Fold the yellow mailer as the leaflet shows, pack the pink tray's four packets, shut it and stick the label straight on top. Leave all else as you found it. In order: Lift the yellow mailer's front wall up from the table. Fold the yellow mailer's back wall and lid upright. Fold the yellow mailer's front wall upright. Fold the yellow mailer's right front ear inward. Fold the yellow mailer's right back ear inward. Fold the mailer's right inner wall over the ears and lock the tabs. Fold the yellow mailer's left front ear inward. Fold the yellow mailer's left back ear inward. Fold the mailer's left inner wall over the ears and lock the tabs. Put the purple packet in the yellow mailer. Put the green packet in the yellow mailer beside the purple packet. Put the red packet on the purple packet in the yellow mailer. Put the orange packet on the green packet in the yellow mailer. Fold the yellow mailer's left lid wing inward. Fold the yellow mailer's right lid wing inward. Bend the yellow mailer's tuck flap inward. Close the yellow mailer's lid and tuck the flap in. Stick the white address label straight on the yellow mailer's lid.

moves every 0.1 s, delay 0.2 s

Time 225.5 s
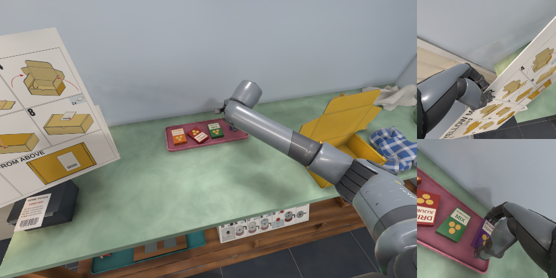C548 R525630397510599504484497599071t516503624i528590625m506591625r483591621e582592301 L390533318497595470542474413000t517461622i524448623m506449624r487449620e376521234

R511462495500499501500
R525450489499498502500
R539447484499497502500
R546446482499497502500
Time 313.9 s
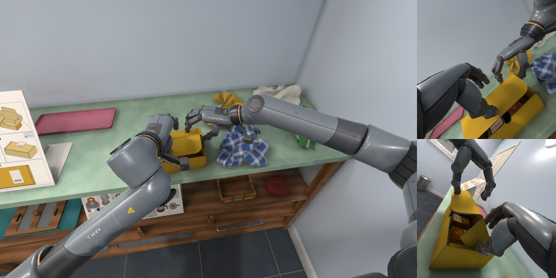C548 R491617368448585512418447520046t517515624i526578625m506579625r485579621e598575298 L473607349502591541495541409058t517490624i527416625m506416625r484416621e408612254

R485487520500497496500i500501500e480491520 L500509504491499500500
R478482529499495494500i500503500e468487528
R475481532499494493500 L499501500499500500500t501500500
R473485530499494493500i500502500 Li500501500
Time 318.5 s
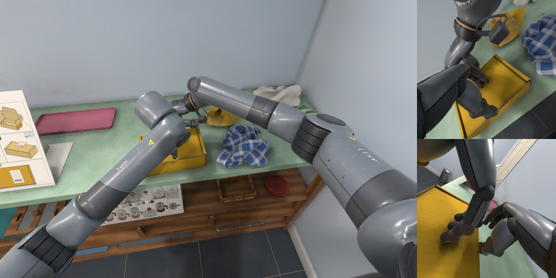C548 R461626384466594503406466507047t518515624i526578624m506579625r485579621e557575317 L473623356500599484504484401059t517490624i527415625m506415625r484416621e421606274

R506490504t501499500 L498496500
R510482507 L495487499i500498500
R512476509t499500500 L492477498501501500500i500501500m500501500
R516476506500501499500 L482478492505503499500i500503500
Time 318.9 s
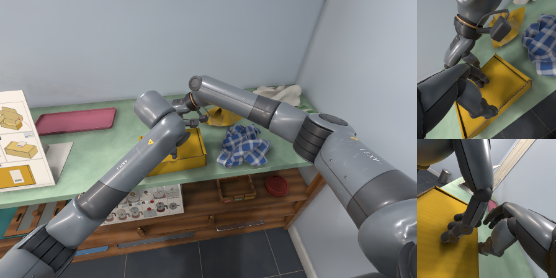C548 R462625384466594502406466508047t518515623i526578624m506579625r485579621e558574317 L472623356500599483504483402060t517490624i527413625m506415625r484416621e421606274

R521477502500502498500 L469485486511504499500i500503500
R532481495499504495500e536482497 L457489481516506499500m500501500
R542484485499507493500 L450490478518507499500i500502500
R549487479498509492500 L448490476519507499500i500501500
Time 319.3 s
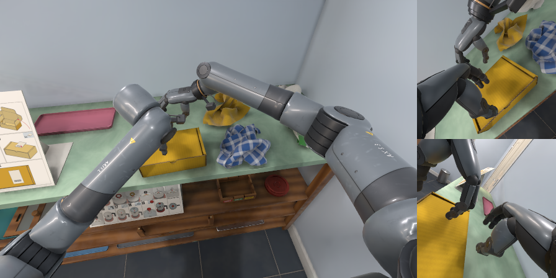C548 R471614386468595503406468510047t517515623i526578624m506579625r485579621e569568317 L462614352501600494500494400058t517490624i527415625m506416625r484416621e410608264

R552488477498509491500 L448490475520507499500
R552488478498508491500 L451491478518507500500
R550488479497508491500 L457493481515506500500
R543491483497507492500e532476478 L471496488510504500500
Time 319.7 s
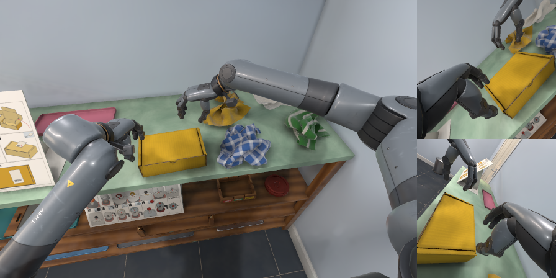C548 R490609379479598505405478522047t517515623i526578624m506579625r485579621e586560311 L443610345504598519490519402057t517490624i527416625m506416625r484416621e398610242

R533493487498506493500
R520496493 L498500501
R508499499499501498500
R501500501
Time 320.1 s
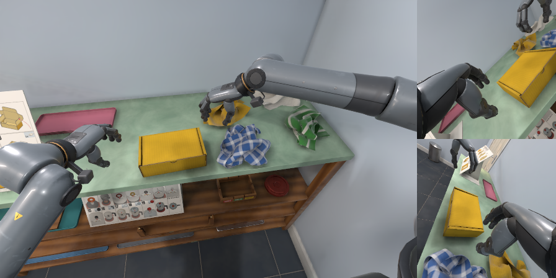C547 R508604371490599504406489533047t517515623i526578624m506579625r485579621e600551302 L430608340506594534484534407057t517490624i527416625m506416625r484416621e394608225

hold
hold
hold
hold
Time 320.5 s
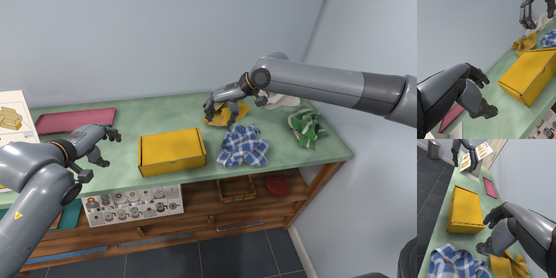C548 R510604370492600503406491534047t517515623i526578624m506579625r485579621e601550301 L430608340505594533484533407057t517490624i527416625m506416625r484416621e394608225

Lt500503500i500496501m500507498r500503499
Lt500511500i501488501m500526486r502521493
Lt500518499i501483499m500536468r503537475
Lt501519498i502484498m500528460r502536458
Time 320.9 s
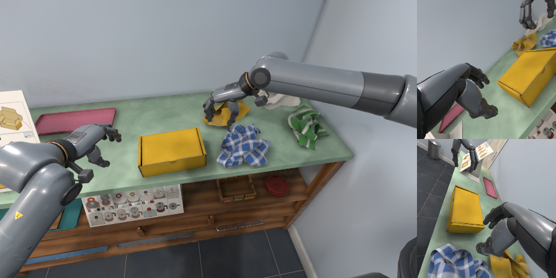C548 R510604370492600503406491534047t517515623i526578624m506579625r485579621e601550301 L430608340505594533484533407058t517491624i527415625m506418624r484417621e394608225

Lm500514466r501522458
Lt500506499m500504482
Lm500501492r500502491
Lr500500495
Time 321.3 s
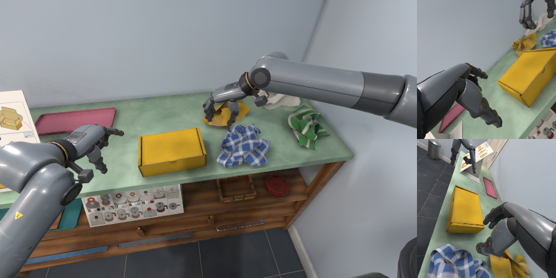C548 R510604370492600503406491534047t517515623i526578624m506579625r485579621e601550301 L430608340505594533484533407070t517511622i529395624m506455583r487458580e394608225

R504494500501502501500t500504500i500497500m500496500r500496500 Lt500496501i500503501m500500499r500499496
R515474499502506504500t500510500i499491500m500490500r501490500 Lt500490502i499509501
R525456498503510506500t500512500i499489500m500488500r501488500 L504500502502501497500t500485502i499511501
R530448497504511507500t500511500i499489500m500490500r501493500 L517498510505505489500t500488501i499512500
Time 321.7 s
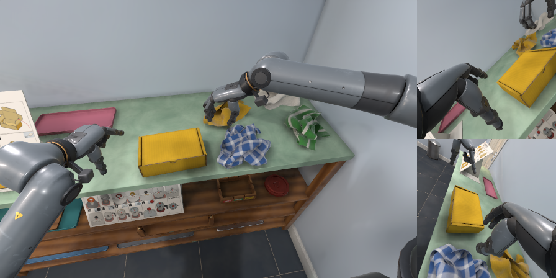C548 R511603370491600504407491535046t517515623i526578624m506578625r485578621e602549300 L430608340505594533484533407070t517512622i529395624m506456575r487460568e394608225

R530449496504511508500t500503500i500496500r501494500 L530497518508508481500i499511500
R529450498504512508500t500503500i500497500m500497500 L536498524510510477500i499511500
R529451499503512507500t500500499i500499500 L537499526511511475500t500497498i499512500
R529450499503512507500t500499500i500500501 L538498527512511474500t500492499i499511500
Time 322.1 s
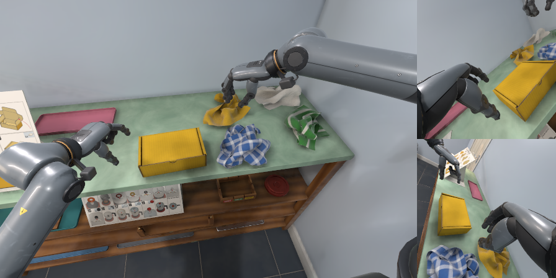C547 R522583369482598512415479547021t517527624i525566624m506565625r486567621e611540287 L438608345522590538484541410047t517497625i527411625m506456575r487459567e397611227

R525455498503510506500t500501500i500499500 L538498526511511474500t500490500i499512500
R515472498502506504500t500506499i500497499m500498499 L537499524511511476500t499489500i499507500
R506488500t500502501i500499500m500500499 L534500523510509478500t500490500i500506500
R502497502500501500500t500502500i500498500m500499500 L520501516506505485500t500492500i500504500
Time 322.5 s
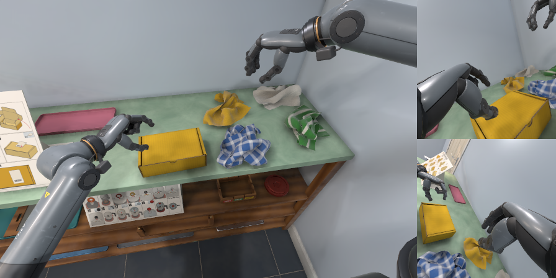C548 R534562368475595521427467560021t517527623i525565625m506564625r486564621e616531273 L456606356558569543489559420033t517490624i526425625m506456575r487459567e402614233

Rt500499500i500501500m500501500 L506500507i500501500
Rm500501501 Lt500498500i499505499m500500499r500500499
Rt500499500i500501500 Li500501500m500501500r500501500
Li500501500
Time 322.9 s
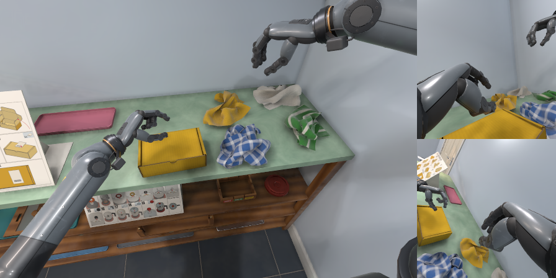C548 R536559368474594522429466561016t517531623i525563625m506563624r486564621e616529270 L466606362575550542496568427020t517480624i525431625m506456575r487459567e400612240

Lt500494499i500504499m500500499r500500499
L500501501t500498500i500499500m500499500r500499500
R499500500 Lt500497500
L500500500m500500501r500500501
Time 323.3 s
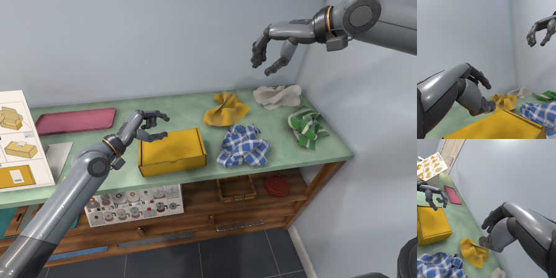C548 R536559368474594522429466561018t517530623i525564625m506564625r486564621e616530271 L465606362575550543496568427015t517477623i525435624m506456574r487460566e400612240

hold
hold
hold
B499500504
R500500500 B498500513
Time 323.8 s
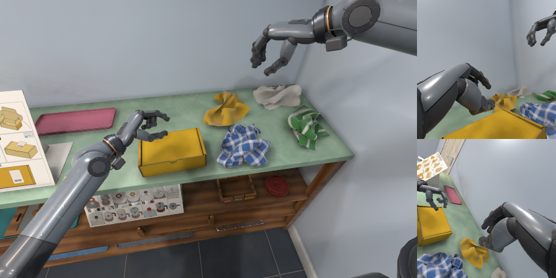C548 R535559368474594522429466561018t517530623i525564625m506564625r486564621e616530271 L465606362575550542496568427015t517475624i525432625m506456575r487460567e400612241

B496500524
L499500499 B494500534
B493500543
R498499499 B492500551
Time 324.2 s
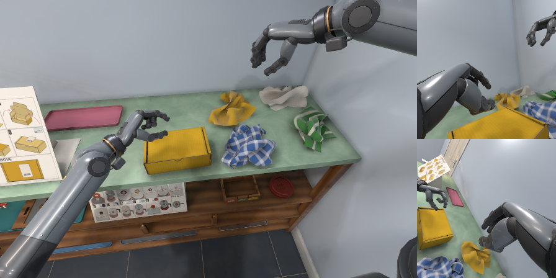C548 R535559368474594522429466561018t517530623i525564625m506564625r486564621e617530270 L465606362575550542496568427015t517475624i525432625m506456575r487460567e400612242

L499500499 B490499558
R499500500 L499500500 B489499565
L499499499 B488499571
B487499575
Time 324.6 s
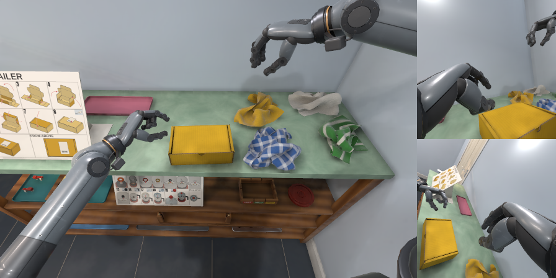C548 R535559368474594522429466561018t517530623i525564625m506564625r486564621e616530271 L465606362575550542496568427015t517475624i525432625m506456575r487460567e400611240

R499500500500499500500 B486499578
B486499581
L500500500 B486499582
B486499582
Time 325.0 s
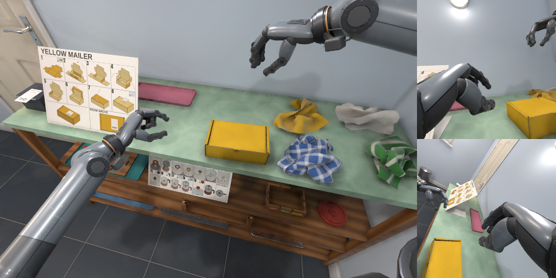C548 R535559368474594522428466561018t517530623i525564625m506564625r486564621e618530269 L465606362575550542496568427015t517475624i525432625m506456575r487460567e401611244

B486499581
B487499579
B488499575
B488499569
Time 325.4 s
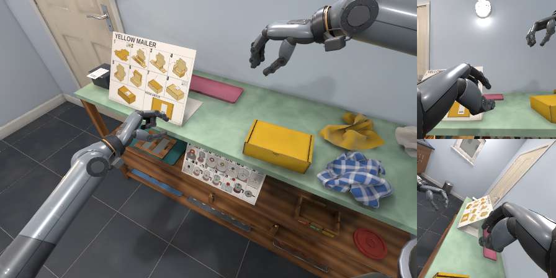C548 R535559368474594522428466561018t517530623i525564625m506564625r486564621e618530269 L465606362575550542496568427015t517475624i525432625m506456575r487460567e401611244

R501500500 B489499563
B490499556
B492499548
R501500500 L501500500 B493499540
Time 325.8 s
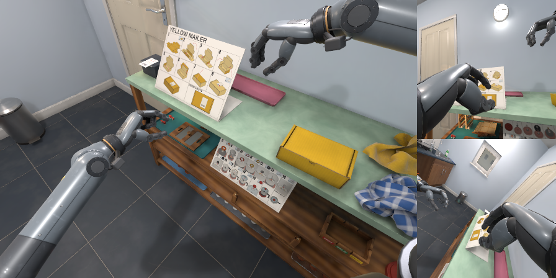C548 R535559368474594522428466561018t517530623i525564625m506564625r486564621e616530272 L465606362575550542496568427015t517475624i525432625m506456575r487460567e400611241

B495499530
R502500500 B497499520
L502500500 B498499511
R502500500500501501500 L502500501 B502500506
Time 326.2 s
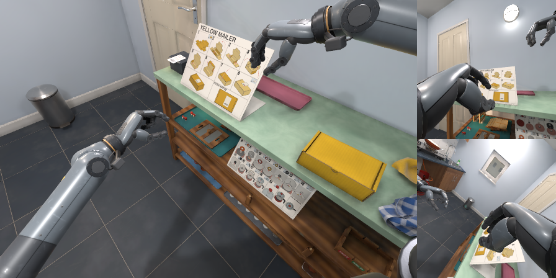C548 R535559368474594522428466561018t517530623i525564625m506564625r486564621e617530271 L465606362575550543496568427015t517475624i525432625m506456575r487460567e400611240

B510500510
R500501501500500500500 B521500520
R497502504 L498502503 B533501534
B543501547
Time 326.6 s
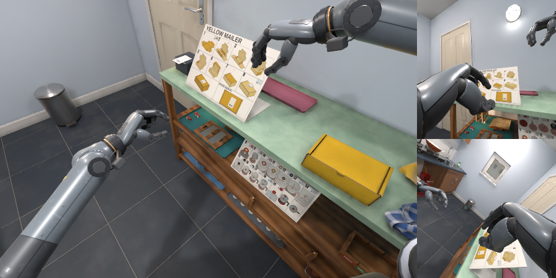C547 R536558368473594523429465561018t517530623i525564625m506564625r486564621e616530270 L465605363575550543496568427015t517475624i525432625m506456575r487460567e400612241

R496502504 B551502555
L498501501 B558503561
L499500499 B563504567
R498500501 B567505568
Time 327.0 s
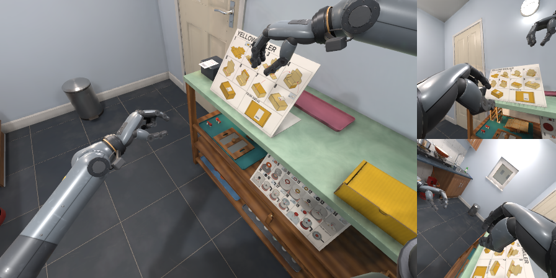C548 R535559368474594522429466561018t517530623i525564625m506564625r486564621e616530271 L465606362575550543496568427015t517475624i525432625m506456575r487460567e400611241

L498501501 B568505568
B567505566
B563504563
B558504557
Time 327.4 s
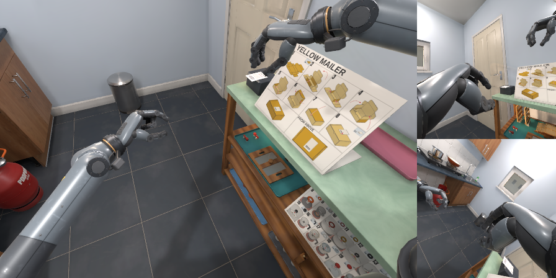C548 R535559368474594522429466561018t517530623i525564625m506564625r486564621e618530264 L465606362575550542496568427015t517475624i525432625m506456575r487460567e401611239

B551503549
R501498497 B544503541
L501499499 B534502530
B523501520
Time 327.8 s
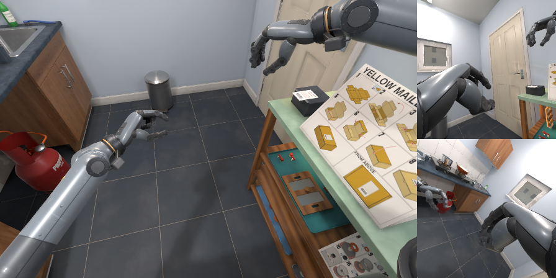C548 R535559368474594522428466561018t517530623i525564625m506564625r486564621e618530267 L465606362575550542496568427015t517475624i525432625m506456575r487460567e401611239

R502498496 L502498497 B511501507
R504498495 L503498496 B505501497
B508501487
R501499499 B515501475
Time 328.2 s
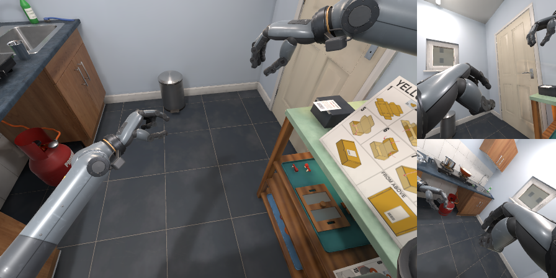C548 R536559368474594522428466561018t517530623i525564625m506564625r486564621e617530271 L466606362575550542496568427015t517475624i525432625m506456575r487460567e401611240

R499502504 L500502504 B523500462
R500503505 B531499449
B537499438
B542498430
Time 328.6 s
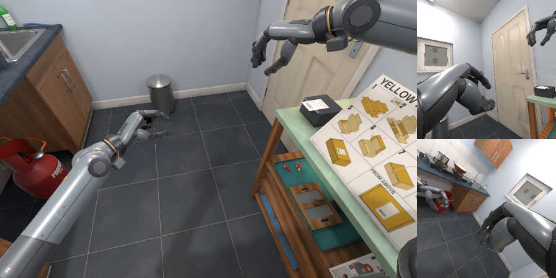C548 R536559368474594522428466561018t517530623i525564625m506564625r486564621e616530271 L466606362575550543496568427015t517475624i525432625m506456575r487460567e401612237

R502500500 L502500500 B546497423
B549496418
R501501501500501500500 B551496417
L501500501 B551496417
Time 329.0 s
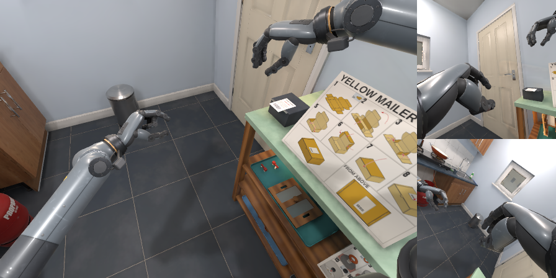C548 R536559368474594522429466561018t517530623i525564625m506564625r486564621e617530271 L466606362575550542496568427015t517475624i525432625m506456575r487460567e401612241

B550496419
B548496422
B545496428
B541497437
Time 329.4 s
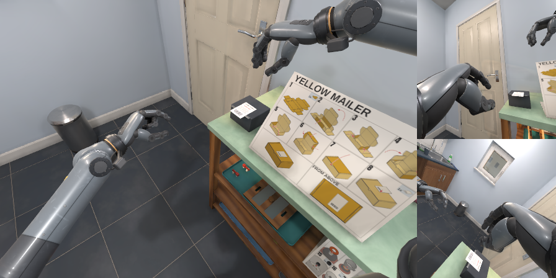C548 R536559368474594522429466562018t517530623i525564625m506564625r486564621e616529271 L466606362575550542496568427015t517475624i525432625m506456575r487460567e401612235

R500499499 B536497447
R499499499 L499499498 B529498457
B521498467
B514499481
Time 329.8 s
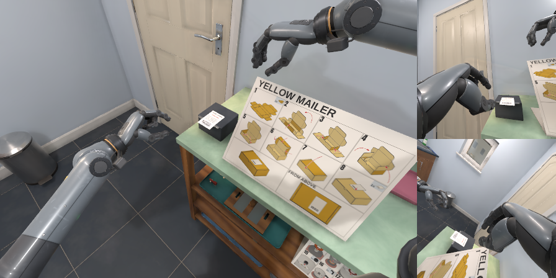C548 R536559368474594522429466562018t517530623i525564625m506564625r486564621e616529270 L466606362575550542496568427015t517475624i525432625m506456575r487460567e401612237

R499498497500499500500 L499498498 B506499492
R498498498 L498499498
hold
hold
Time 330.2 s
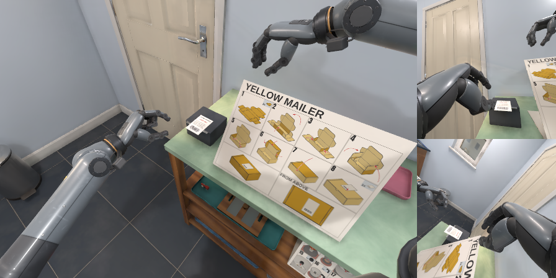C548 R536559368474594522429466561018t517530623i525564625m506564625r486564621e616530270 L466606362575551542496568427015t517475624i525432625m506456575r487460567e400612240

hold
R500501501
hold
hold
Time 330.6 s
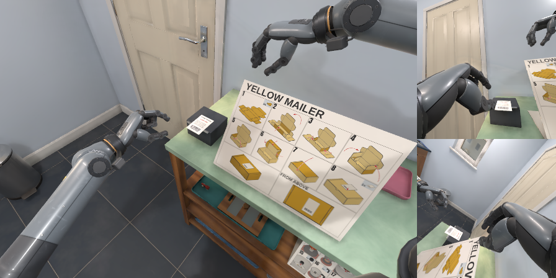C548 R536559368474594522429466561018t517530623i525564625m506564625r486564621e616530271 L466606362575550543496568427015t517475624i525432625m506456575r487460567e400612240

hold
hold
L506510507501500498500
L512519515502499497500
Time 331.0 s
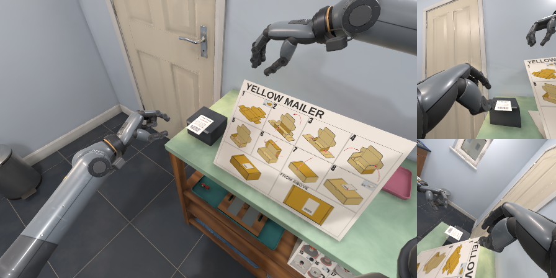C548 R535559368474594522429466561018t517530623i525564625m506564625r486564621e616530271 L466606362575550543496568427015t517475624i525432625m506456575r487460567e400612241

L514523518503499496500
L515524518502499496500
L514523518502499496500
L513521516502500496500
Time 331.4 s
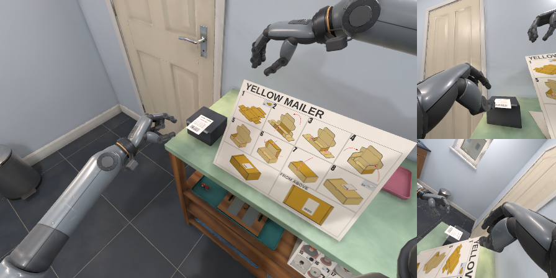C548 R535559368474594522429466561018t517530623i525564625m506564625r486564621e616530271 L471615369578545545500570429015t517475624i525432625m506456575r487460567e405613247

L509513509502500498500
L503505503
hold
hold
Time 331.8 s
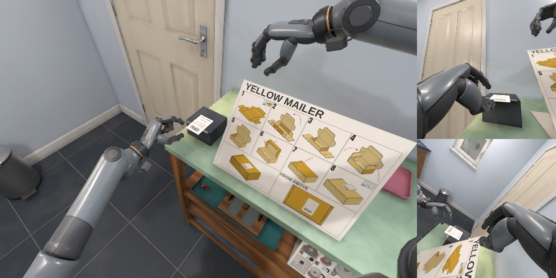C548 R535559368474594522429466561018t517530623i525564625m506564625r486564621e616530271 L476620373579540546503572431015t517475624i525432625m506456575r487460567e416618249

hold
hold
L500499500
hold
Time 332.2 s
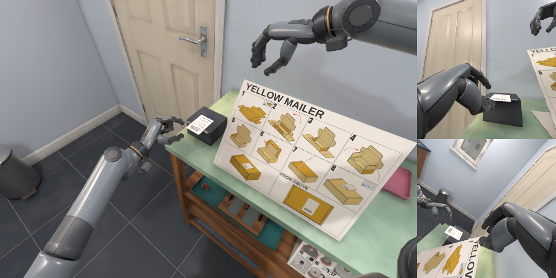C548 R535559368474594522429466561018t517530623i525564625m506564625r486564621e616530271 L475621373579541546503572431015t517475624i525432625m506456575r487460567e416618249

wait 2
L500500499
hold
L502505501501500498500
L507513503503500494500
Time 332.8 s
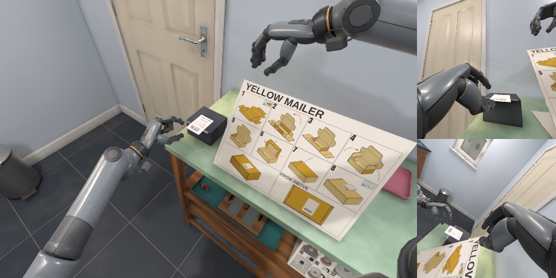C548 R535559368474594522429466561018t517530623i525564625m506564625r486564621e616530271 L475620373579541546503572431015t517475624i525432625m506456575r487460567e416618249

L512516505504500492500
L515512507503500495500e523503509
L514506510502500498500e509497513
L513503511e507496514
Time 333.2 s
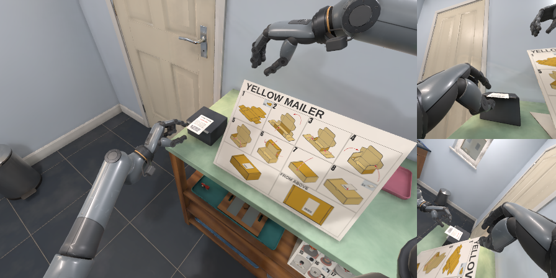C548 R535559368474594522429466561018t517530623i525564625m506564625r486564621e616530271 L479625375582532547509574434015t517475624i525432625m506456575r487460567e428621251

L510501509
hold
hold
hold
